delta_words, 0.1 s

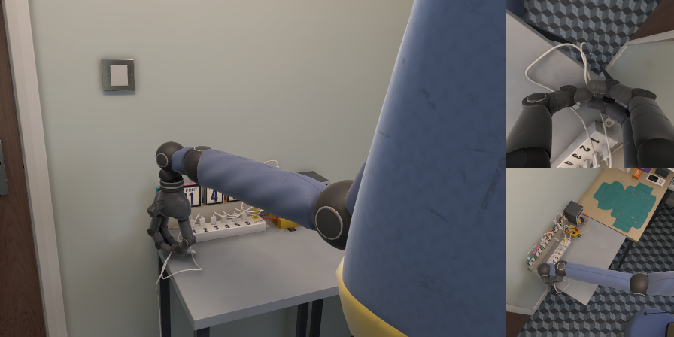R -193 581 1031, 0 100 0, -83 0 55, 0, tips 0 -8 159, 15 5 160, -15 4 160. Base. Camera 602, 1 31 95, 100 -4 0

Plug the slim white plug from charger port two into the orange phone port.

R left 4 up 2 near 11 ccw 2t500506496i500496498m500495497 B500500500
